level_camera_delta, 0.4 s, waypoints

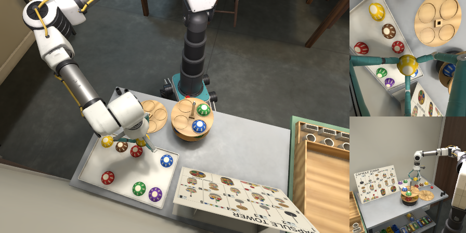R -138 769 239, -1 100 0, 97 1 24, 49, tips 0 -30 169, 27 16 170, -27 15 170. Base. Camera 879, -1 91 41, 100 1 0

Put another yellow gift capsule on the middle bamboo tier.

R600472549500499500485t500506498i490494496m510495495 B500500500
